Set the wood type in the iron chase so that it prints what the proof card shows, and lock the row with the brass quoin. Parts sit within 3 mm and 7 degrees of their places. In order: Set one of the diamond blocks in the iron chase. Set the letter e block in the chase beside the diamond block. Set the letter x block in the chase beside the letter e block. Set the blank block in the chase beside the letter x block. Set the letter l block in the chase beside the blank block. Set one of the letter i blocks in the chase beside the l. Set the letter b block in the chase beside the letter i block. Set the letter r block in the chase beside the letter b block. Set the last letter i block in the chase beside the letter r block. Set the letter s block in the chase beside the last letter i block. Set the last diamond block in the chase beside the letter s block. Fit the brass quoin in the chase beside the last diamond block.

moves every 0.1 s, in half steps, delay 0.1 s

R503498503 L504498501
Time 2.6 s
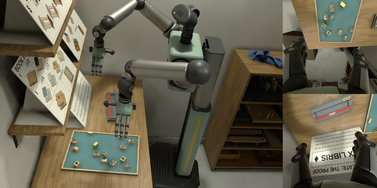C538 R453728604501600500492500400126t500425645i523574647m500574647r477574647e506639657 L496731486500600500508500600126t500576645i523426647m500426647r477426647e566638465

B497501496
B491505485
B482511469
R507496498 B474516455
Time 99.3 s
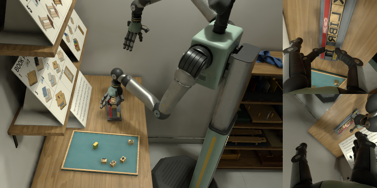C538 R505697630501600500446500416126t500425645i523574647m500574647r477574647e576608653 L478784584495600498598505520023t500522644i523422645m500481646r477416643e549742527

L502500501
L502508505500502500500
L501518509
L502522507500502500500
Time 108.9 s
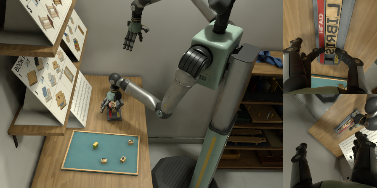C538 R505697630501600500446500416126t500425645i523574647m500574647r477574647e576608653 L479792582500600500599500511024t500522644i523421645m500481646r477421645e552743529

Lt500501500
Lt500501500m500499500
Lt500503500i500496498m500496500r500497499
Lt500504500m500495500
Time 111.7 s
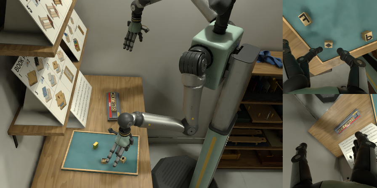C538 R505697630501600500446500416126t500425645i523574647m500574647r477574647e576608653 L499784485500600501556499583038t500529645i523398629m500473646r477398629e583745502

hold
hold
hold
L502512501
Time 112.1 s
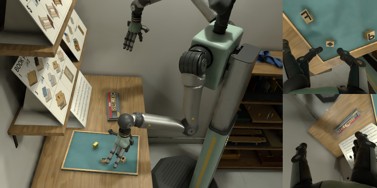C538 R505697630501600500446500416126t500425645i523574647m500574647r477574647e576608653 L499784484500600500555500583038t500529645i523398629m500473646r477398629e583744502

L501526503500498500500
L501532503
L501528503t500499500m500501500
L502526501t500496500m500504500
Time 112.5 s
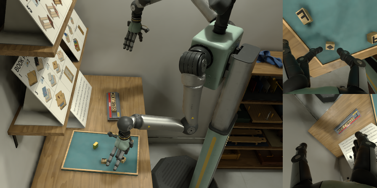C538 R505697630501600500446500416126t500425645i523574647m500574647r477574647e576608653 L498790484501600500555499584038t500529645i523398629m500473646r477398629e583745504

L502522501
L502514501t500496500m500504500
L503506499499500502500t500496500m500504500
Lt500496500m500504500
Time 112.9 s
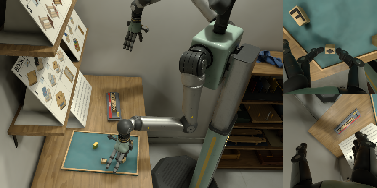C538 R505697630501600500446500416126t500425645i523574647m500574647r477574647e576608653 L498794484501600500555500584031t500525644i523398629m500477646r477398629e583745507

Lt500496500m500504500
Lt500498500i500501501m500504499
Lt500494498i500504504m500511496r500503502
L502494501t500490497i500506505m500517494r500506505
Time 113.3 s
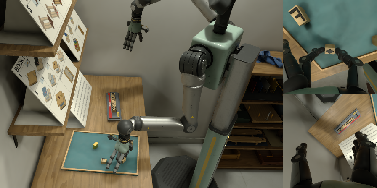C538 R505697630501600500446500416126t500425645i523574647m500574647r477574647e576608653 L498794484500600500555500584026t500522645i523398629m500479646r477398629e583745508

L502476501t500489496i500506505r500507505
L502454505t500489496i500506505r500506505
L499446521500506500500t500488496i500506505m500515495r500506505
L494450540500512500500i500507505r500507504
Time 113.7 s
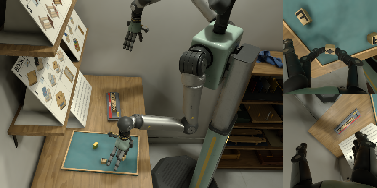C538 R505697630501600500446500416126t500425645i523574647m500574647r477574647e576608653 L498788485500600500555500584023t500522644i523404635m500481646r477405635e583745505

L487468570502520501500t500489497r500507505
L480486595502526501500
L478496605500528500500i500504503m500517494r500507504
L479498603500528500500i500505503r500505503
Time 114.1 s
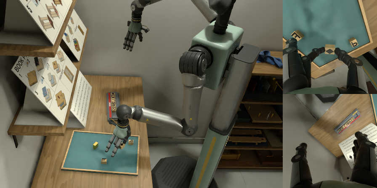C538 R505697630501600500446500416126t500425645i523574647m500574647r477574647e576608653 L495783502500600500568500573023t500521644i523411640m500481646r477411640e582744502

L479498603502528501500
L479498603502530501500i500501500r500504502
L478498605502530501500i500501500r500503501
L478498605502528501500i500502501
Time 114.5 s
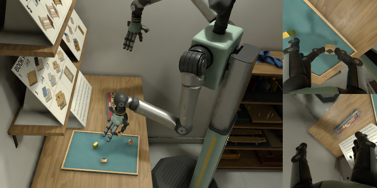C538 R505697630501600500446501416126t500425645i523574647m500574647r477574647e576608653 L490783524500600500582500557023t500521644i523415642m500481646r477417643e575745503

L478498605502528501500i500504502r500502501
L479498603502530501500i500504502r500504501
L481500604502530501500
L480502606502528501500
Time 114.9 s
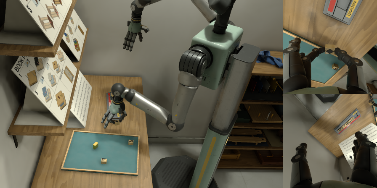C538 R505697630501600500446501416126t500425645i523574647m500574647r477574647e576608653 L485783547500600500593500537023t500521644i523419644m500481646r477421645e565746509

L479502603502528501500i500502501
L480502599502528501500
L485502580502522501500
L489500558502516501500
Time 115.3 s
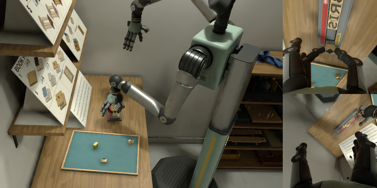C538 R505697630501600500446500416126t500425645i523574647m500574647r477574647e576608653 L481784569501600500598500518023t500521644i523420645m500481646r477423645e556745520

L495498530
hold
hold
hold
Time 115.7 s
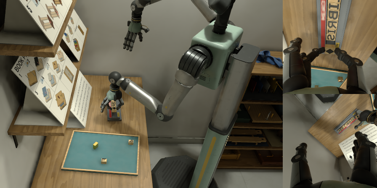C538 R505697630501600500446500416126t500425645i523574647m500574647r477574647e576608653 L479784575500600500599500513023t500521644i523420645m500481646r477423645e553744525

L503512503499502502500
L504522506
L503524503500502500500
L502520501
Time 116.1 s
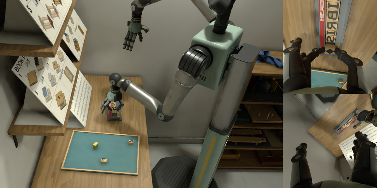C538 R505697630501600500446500416126t500425645i523574647m500574647r477574647e576608653 L480788575500600500599500512023t500521644i523421645m500481646r477423645e553744525

L502516501
L502512501
L501506503
L502500507t500492497i500501500m500512496
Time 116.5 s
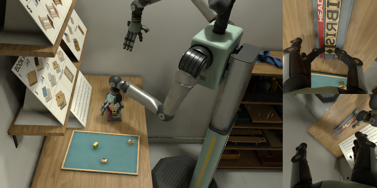C538 R505697630501600500446500416126t500425645i523574647m500574647r477574647e576608653 L480791575500600500599500511023t500521644i523421645m500481646r477423645e554744526

L502498507t500497499m500504499
L500498504t500501500i500499500m500499500
L501498503i500499500
Lt500501500
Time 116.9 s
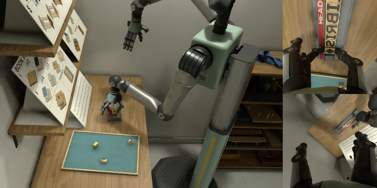C538 R505697630501600500446500416126t500425645i523574647m500574647r477574647e576608653 L479791577500600500599500511025t500522644i523420645m500479646r477423645e554744526

Lt500501500m500500499
Lt500504500i500497499m500497500r500497499
Lt500505500m500496500
hold
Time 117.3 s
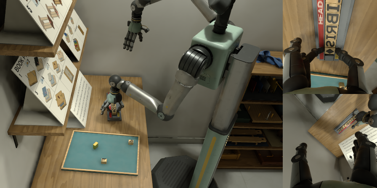C538 R505697630501600500446500416126t500425645i523574647m500574647r477574647e576608653 L479791577500600500599500511029t500524645i523419644m500478646r477422644e554744526

L502494501i500492495r500488494
L503474499t500501500i500492495r500486492
L501456492500498500500t500501500i500485490m500499500r500486492
L491458460500486500500i500488491m500499500r500487491
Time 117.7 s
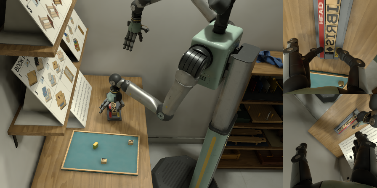C538 R505697630501600500446500416126t500425645i523574647m500574647r477574647e576608653 L479788577500600500599500511035t500527645i523411640m500475646r477410639e553744526

L482472427500474500500i500489491m500498500r500490492
L477486406500468500500i500493494r500493494
L474494399500466500500t500501500
L474498397498464499500
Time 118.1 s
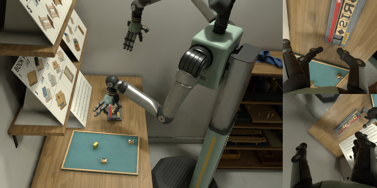C538 R505697630501600500446500416126t500425645i523574647m500574647r477574647e576608653 L475783561500600501595500530037t500528645i523399631m500473646r477399631e553744521

L474498399498464499500t500501500m500499500
L474498397498464499500t500501500i500499499r500499499
L476498397500464500500
L476498397500464500500
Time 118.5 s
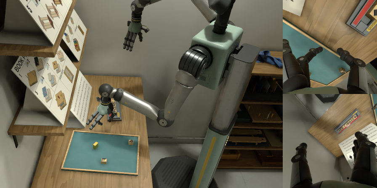C538 R505697630501600500446500416126t500425645i523574647m500574647r477574647e576608653 L468783538500600501583499555039t500529645i523398629m500472646r477398629e553744514

L474500397498464499500
L474500399497464501500
L474500403497466501500
L480498420499474502500
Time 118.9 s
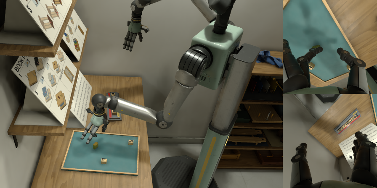C538 R505697630501600500446500416126t500425645i523574647m500574647r477574647e576608653 L462783516500600501566499575039t500529645i523397629m500472646r477398629e550743510

L489498445500480500500
L495498473
hold
L502498501497500501500
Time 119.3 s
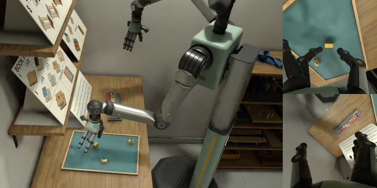C538 R505697630501600500446500416126t500425645i523574647m500574647r477574647e576608653 L459784506500600501556499583039t500529645i523397629m500472646r477397629e547742508

hold
hold
L503516499500496500500
L501532496500492500500t500499500m500501500
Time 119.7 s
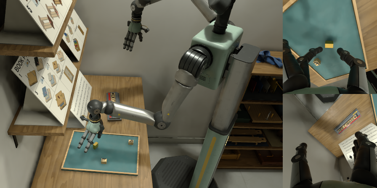C538 R505697630501600500446500416126t500425645i523574647m500574647r477574647e576608653 L459784506500600500556500583039t500529645i523397629m500472646r477397629e547742507

L503536497t500496500m500505500
L503530499
L502518501t500496500
L502508501t500496500m500504500
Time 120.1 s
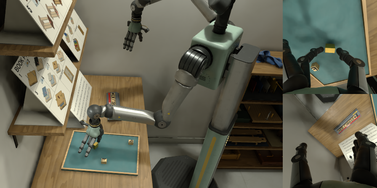C538 R505697630501600500446500416126t500425645i523574647m500574647r477574647e576608653 L459792505500600500553500585032t500526645i523397629m500476646r477397629e547742510

Lt500496500m500504500
Lt500496500m500504500
L504498501t500496499i500501501m500507498r500501501
Lt500488496i500506505m500518493r500504504
Lt500481493m500528487r500506505
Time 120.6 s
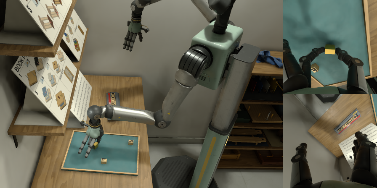C538 R505697630501600500446500416126t500425645i523574647m500574647r477574647e576608653 L459792505500600500553500585025t500523645i523398629m500480646r477398629e548742510

Lt500480492i500506505m500529486r500506505
Lt500480492i500506505m500529486r500506505
L504496501i500506505r500506505
Li500507505m500528487r500507505
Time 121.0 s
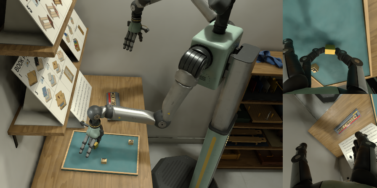C538 R505697630501600500446500416126t500425645i523574647m500574647r477574647e576608653 L459792505500600500553500585022t500521644i523405635m500481646r477404635e548742510

Lt500482493i500507504r500507505
hold
Li500506503m500527488r500504503
L502484501i500507504
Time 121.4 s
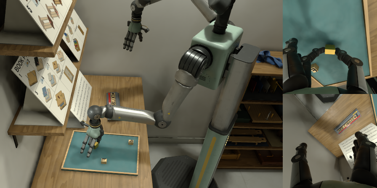C538 R505697630501600500446500416126t500425645i523574647m500574647r477574647e576608653 L459792505500600500553500585022t500521644i523413640m500481646r477411640e548742510

L502464501i500507504m500526488r500501501
L505450508500502500500i500507503r500499499
L509444522500508500500t500483493i500504502
L516454544500516500500
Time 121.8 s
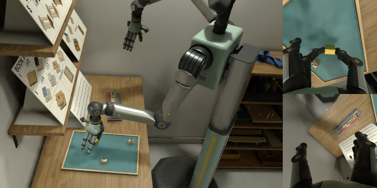C538 R505697630501600500446501416126t500425645i523574647m500574647r477574647e576608653 L460785506500600500554500584022t500521644i523421644m500481646r477413642e547742508

L524476568500526500500
L528492585500534500500
L529496590502536501500
L529496588502534501500
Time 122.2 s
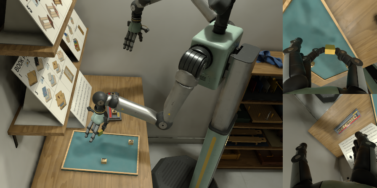C538 R505697630501600500446500416126t500425645i523574647m500574647r477574647e576608653 L464781522500600500571500571022t500521644i523421645m500481646r477416643e550743508

L529498588500534500500
L529498588500534500500
L529498588503536499500
L529498590503536499500
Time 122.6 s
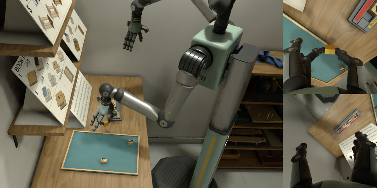C538 R505697630501600500446501416126t500425645i523574647m500574647r477574647e576608653 L471781541500600500586500550022t500521644i523421645m500481646r477416643e553744512

L529498590500534500500
L529500590500534500500
L529502588502534501500
L527502576502530501500
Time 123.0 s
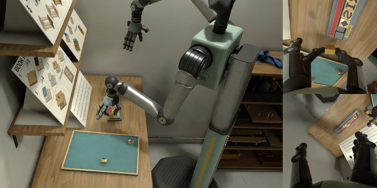C538 R505697630501600500446500416126t500425645i523574647m500574647r477574647e576608653 L477781560500600500597500526022t500521644i523421645m500481646r477416643e554744518

L520502556502522501500
L513500535500514500500
L507498515500506500500
hold
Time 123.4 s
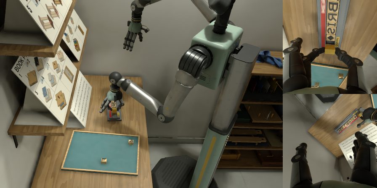C538 R505697630501600500446500416126t500425645i523574647m500574647r477574647e576608653 L480782571500600500599500511022t500521644i523421645m500481646r477416643e554744522

hold
hold
hold
L500506504
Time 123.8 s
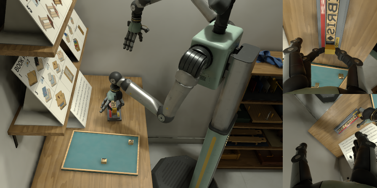C538 R505697630501600500446500416126t500425645i523574647m500574647r477574647e576608653 L480782571500600500599500511022t500521644i523421645m500481646r477416643e554744522

L501516509
L502518507
L503516503
L502514501
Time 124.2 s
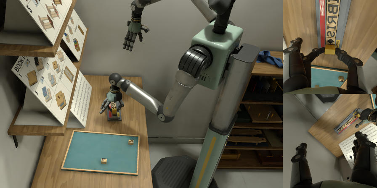C538 R505697630501600500446500416126t500425645i523574647m500574647r477574647e576608653 L480786572500600500599500511022t500521644i523421645m500481646r477416643e554744523

L502514501
L502512501
L502510501t500486495i500501500m500520492r500497498
L502508501t500495499i500501500m500507498r500499499
